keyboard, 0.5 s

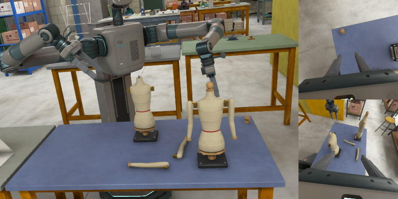R -276 329 1269, 67 74 -1, -2 0 -100, 108. L 310 566 1480, 22 97 -4, -16 0 -99, 54. Base. Camera 759, -4 36 93, 99 10 0

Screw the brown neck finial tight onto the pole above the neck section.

L> d104 f55 q16 j9
